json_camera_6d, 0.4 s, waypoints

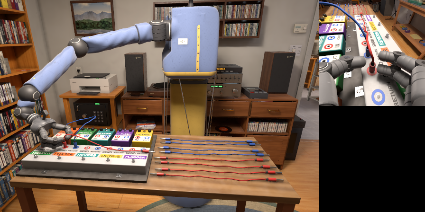R -443 163 907, 86 50 -15, -33 31 -89, 22, tips 0 -23 159, 15 21 160, -15 21 160. Base. Camera 537, -1 -95 -33
{"arm": {"position": [-0.443, 0.163, 0.907], "rotation": [0.395, -0.810, -0.433, -0.334, 0.313, -0.889], "gripper": 0.022, "thumb": [0.000, -0.023, 0.159], "index": [0.015, 0.021, 0.160], "middle": [-0.015, 0.021, 0.160]}, "base": [0.000, 0.000, 0.000]}

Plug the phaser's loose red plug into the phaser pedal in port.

{"arm": {"position": [-0.464, 0.112, 0.900], "rotation": [0.498, -0.834, -0.238, -0.226, 0.140, -0.964], "gripper": 0.022, "thumb": [0.000, -0.024, 0.158], "index": [0.015, 0.022, 0.160], "middle": [-0.015, 0.023, 0.160]}, "base": [0.000, 0.000, 0.000]}
